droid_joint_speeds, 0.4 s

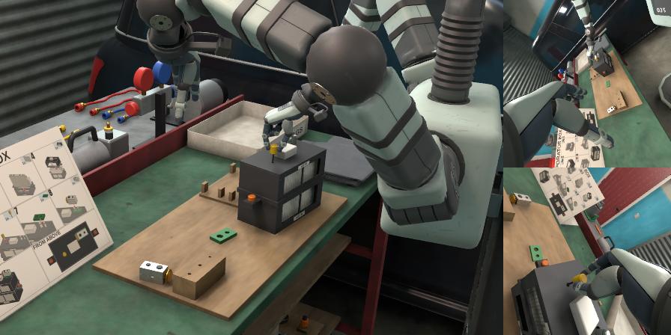R joints 152 22 -34 130 -31 13 -50, 430 -344 217, 9 1 -100, 98 17 9, 7, tips 13 25 104, 13 51 106, 5 38 53, -8 36 47. L joints 160 41 41 90 41 -68 -95, 443 200 492, 0 -1 -100, -17 98 -1, 81, tips 13 10 103, 18 -89 104, 3 -89 105, -11 -90 102. Torso joints 796. Camera 63 1171 859, 24 -88 -41, -96 -29 6

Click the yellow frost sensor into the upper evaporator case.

[-0.08, 0.05, 0.03, -0.02, -0.01, 0.06, -0.04, 1.00, 0.000, 0.000, 0.000, 0.000, 0.000, 0.000, 0.000, 0.000, 0.000, 0.000, 0.000, 0.000, 0.00, 0.00, 0.00, 0.00, 0.00, 0.00, 0.00, 0.00, 0.000, 0.000, 0.000, 0.000, 0.000, 0.000, 0.000, 0.000, 0.000, 0.000, 0.000, 0.000, 0.000]
